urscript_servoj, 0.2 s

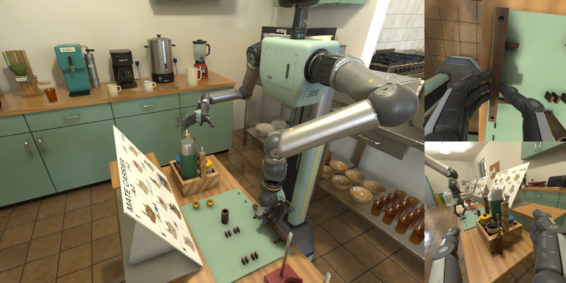R joints -21 36 13 111 -53 28 115, 449 -197 188, 50 87 -3, 87 -50 -1, 126, tips 0 -75 145, 23 74 147, 0 74 147, -23 74 147. L joints 92 63 -125 110 -60 -9 -45, 412 365 38, -4 1 -100, 100 1 -4, 11, tips 0 15 144, 23 -14 147, 0 -14 147, -23 -14 147. Torso joints 774. Base. Camera 851 810 682, -38 -79 -48, -90 43 0
servoj([-0.3594, 0.6214, 0.2234, 1.9371, -0.9273, 0.4832, 2.0060]) # right
rq_move(0) # right
set_thumb([0.000, -0.075, 0.145]) # right
set_index([0.023, 0.074, 0.147]) # right
set_middle([0.000, 0.074, 0.147]) # right
set_ring([-0.023, 0.074, 0.147]) # right
servoj([1.6110, 1.0972, -2.1758, 1.9192, -1.0533, -0.1503, -0.7825]) # left
rq_move(232) # left
set_thumb([0.000, 0.015, 0.144]) # left
set_index([0.023, -0.014, 0.147]) # left
set_middle([0.000, -0.014, 0.147]) # left
set_ring([-0.023, -0.014, 0.147]) # left
set_torso([0.774])
set_base([0.000, 0.000, 0.0000])

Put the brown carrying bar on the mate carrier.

servoj([1.6590, 1.1092, -2.1493, 1.9652, -1.1192, -0.1302, -0.7445]) # left
rq_move(255) # left
set_thumb([0.000, -0.006, 0.134]) # left
set_index([0.023, -0.002, 0.142]) # left
set_middle([0.000, -0.002, 0.142]) # left
set_ring([-0.023, -0.002, 0.142]) # left
